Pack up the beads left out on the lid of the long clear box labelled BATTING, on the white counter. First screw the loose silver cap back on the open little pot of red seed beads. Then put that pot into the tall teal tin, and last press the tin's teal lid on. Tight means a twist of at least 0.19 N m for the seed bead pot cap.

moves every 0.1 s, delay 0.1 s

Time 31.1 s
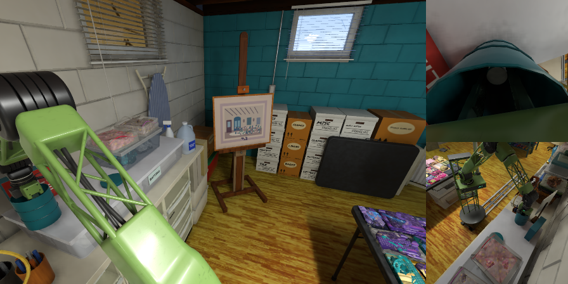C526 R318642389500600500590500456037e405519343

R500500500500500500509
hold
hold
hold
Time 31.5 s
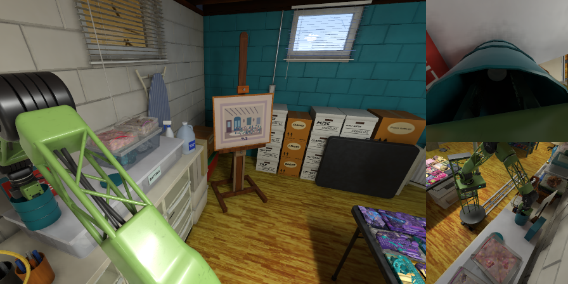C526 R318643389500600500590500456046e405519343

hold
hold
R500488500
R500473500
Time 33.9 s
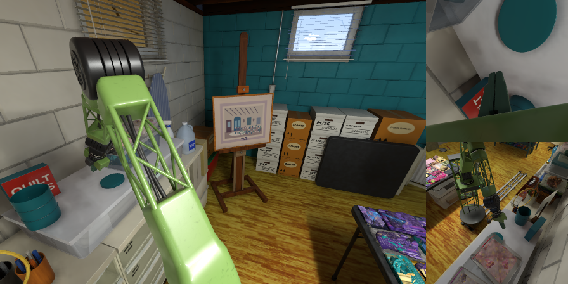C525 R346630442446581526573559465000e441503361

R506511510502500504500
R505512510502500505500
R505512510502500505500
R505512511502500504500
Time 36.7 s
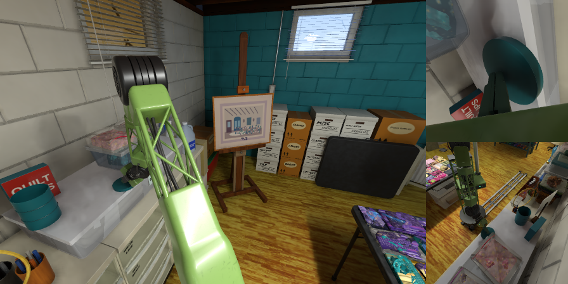C525 R375652449431563534557577472000e450511381

R511485495501500503500
R518485491505500510500
R529491486508500517500
R534494484509500520500
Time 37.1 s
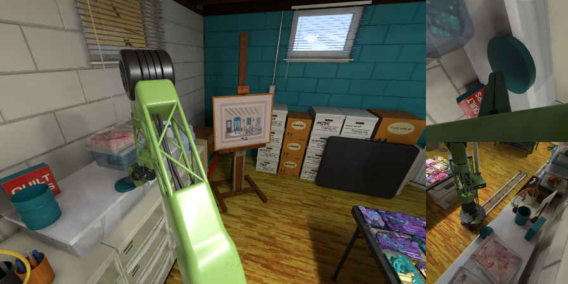C525 R383647446424554537549584476000e455508380

R534494484510500520500
R528501486510500519500
R521509490510500519536
R512516494508499518500
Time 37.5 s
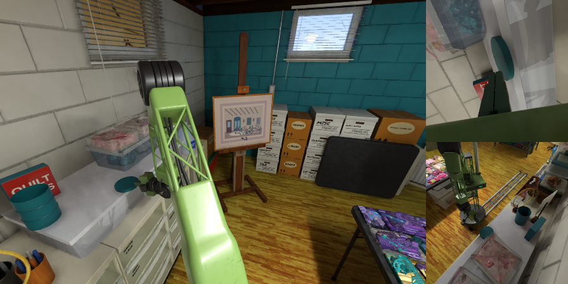C525 R396646439413525543523597489000e460514391

R504520498507499515500
R499516500505500509500
R498508501502500504500
R500501499
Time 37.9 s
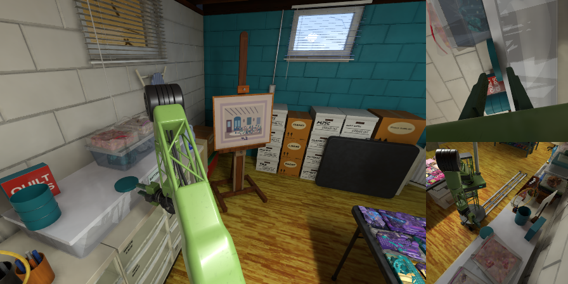C526 R398653438410506544506600498036e457533408

hold
hold
hold
R492500504
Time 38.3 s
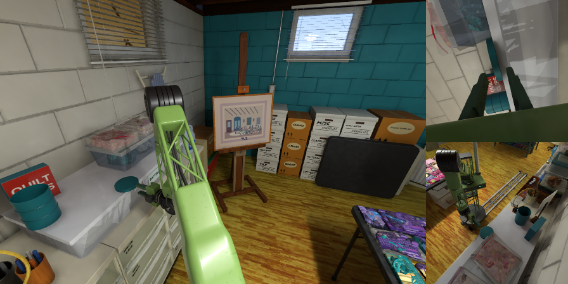C525 R398653438410505544505600498036e456534409

R484500508
R481500509
R483499509
R489500505
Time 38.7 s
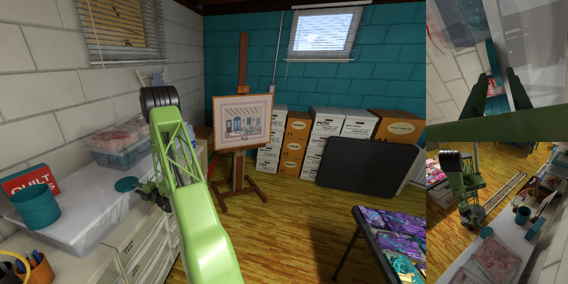C525 R392653442410505543505600498036e453534407

hold
hold
R501500500500500500464
R500500500
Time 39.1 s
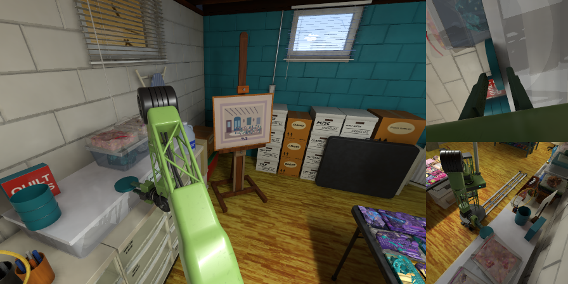C526 R390653442410505544505600498036e451534407

hold
hold
hold
hold
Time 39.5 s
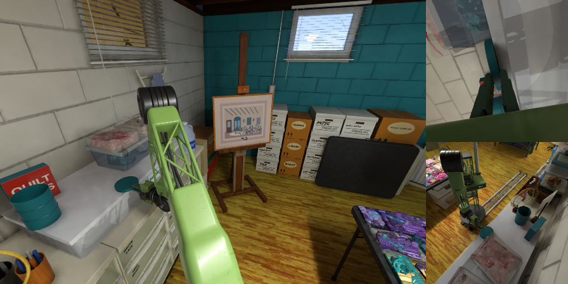C526 R390653442410505543505600498014e451534407

R500498500
R499488499
R497477497
R490468492499498499500
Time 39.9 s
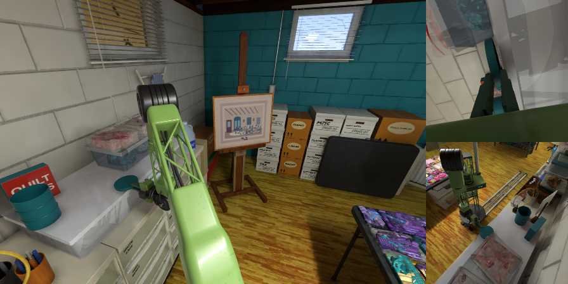C526 R390649442410505543505600498014e452532405

R483463487499495497500
R479459481499494496500
R477458480498494497500
R475458480498493497500
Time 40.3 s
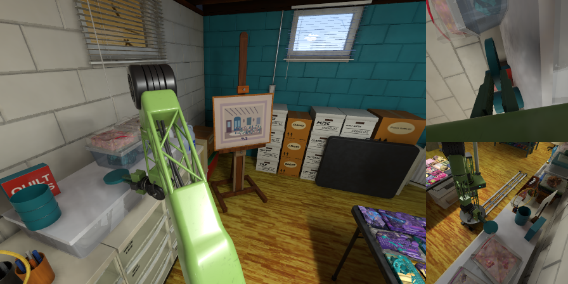C525 R382633436408510537509600497014e454517391

R475459479499493496500
R473461476499493496500
R469465474499493497500
R466472472499493497500
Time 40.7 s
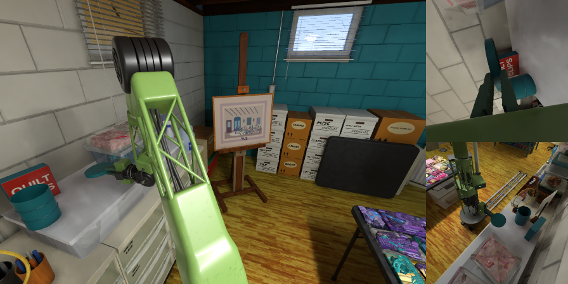C525 R370615426405515527515599496014e457502372

R463479470500493498500
R460488467500494499500
R458495466500494499500
R458498466500494499500
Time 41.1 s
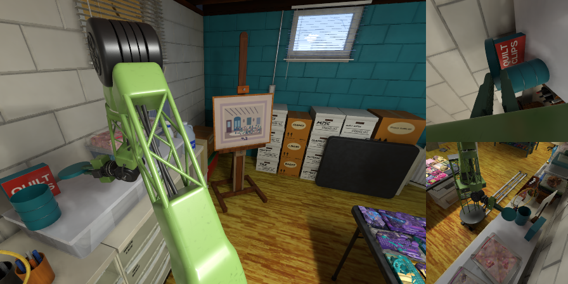C526 R354608412403518518518598497014e453496358

R458500466499494499500
R458501466499493499500
R460501466500493499500
R466500472500495499500
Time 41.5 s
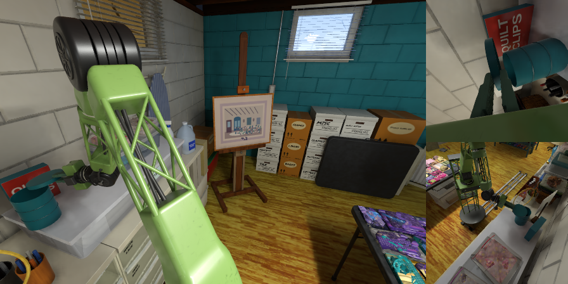C525 R335608397402520508520598498014e443497351

R474500478500496500500
R486500488
hold
R500499500500500500500
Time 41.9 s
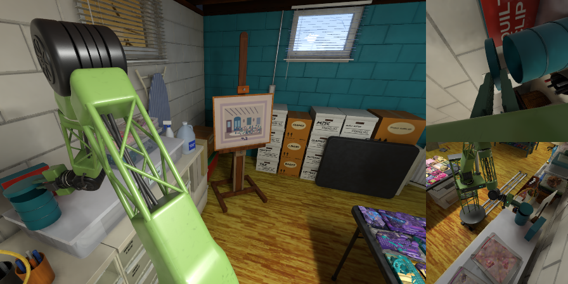C526 R326608389402521504520598499014e437498347

hold
R500501500
R501506500
R501511500
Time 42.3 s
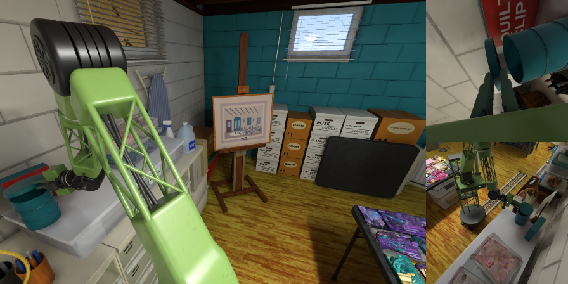C525 R326608389402521504521598499014e437498347

R500514500500500499500
R500513500
R503508500
R505503500
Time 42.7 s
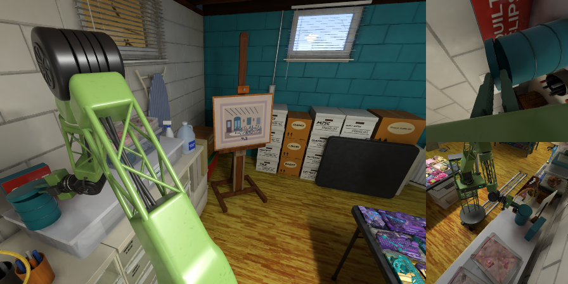C525 R326614389402521504521598499014e434500349

R505500500
R502499500500500500510
R500500500500500500505
hold
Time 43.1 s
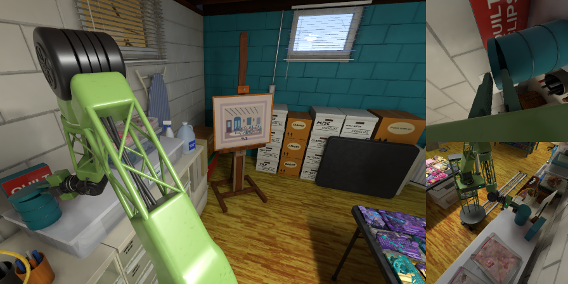C526 R327614389402521504521598499021e435500350

hold
R501500500
R504500500
R508499500
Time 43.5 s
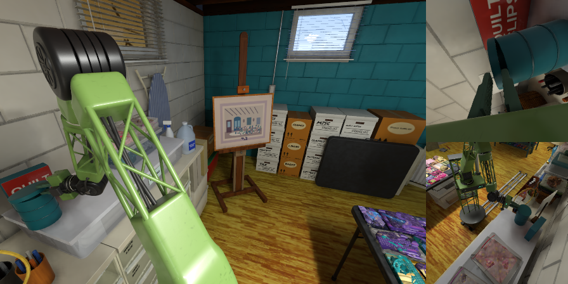C525 R328614389402521504521598499019e435500350

R512497500500500499500
R512494499500500497481
R502488499499500490500
R490484500499500482500
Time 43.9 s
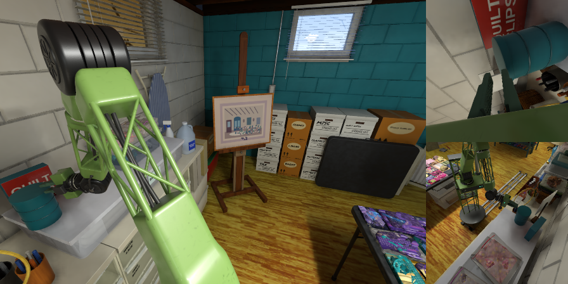C526 R332612389403525504525597499015e438498349

R480491500500500480500
R476504502500500483500
R483508503499500490500
R495502501
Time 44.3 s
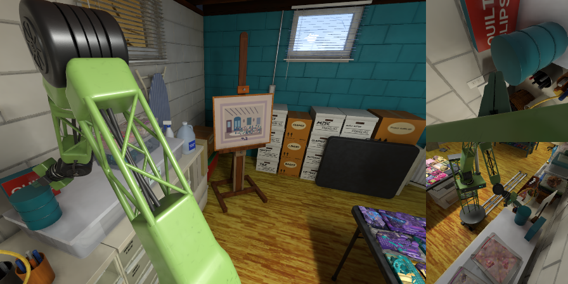C526 R324610389413549503549587498000e442493340

hold
hold
hold
hold
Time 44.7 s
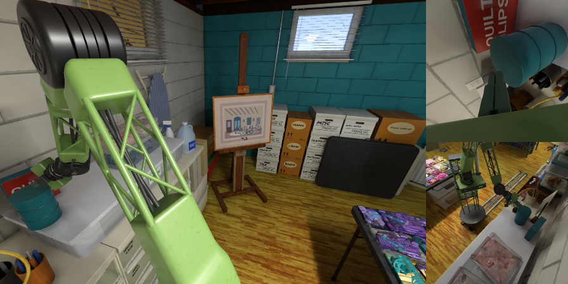C526 R323610389413550503550587498000e441493340

hold
R501500500
hold
hold
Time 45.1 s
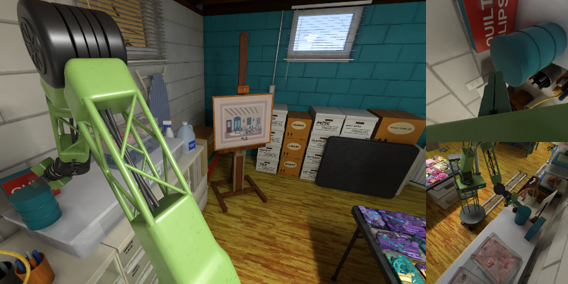C526 R324610389413550503550587498000e441493340

hold
R490503500500500495500
R480507501500500490500
R475512501500500488500
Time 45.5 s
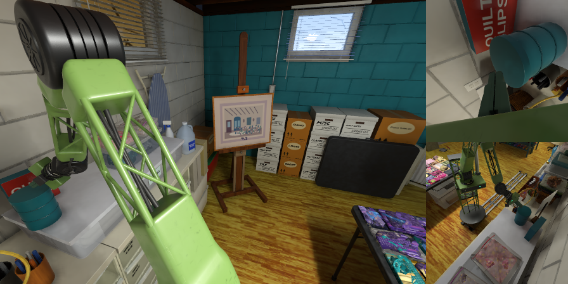C526 R321611389416554503554584498000e440494340

R479514501500500489500
R488515501
R496514500
R501511501500501500500
